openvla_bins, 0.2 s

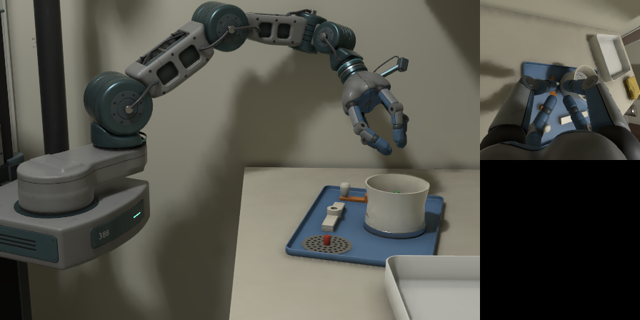R 303 -37 1592, 39 84 -38, -85 16 -51, 24, tips 0 -22 158, 22 0 157, 0 21 157, -22 0 158. Camera 564, 0 -96 -29

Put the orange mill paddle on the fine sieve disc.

129 127 125 129 135 130 38 128 128 128 128 128 128 128 128 128 128 128 128
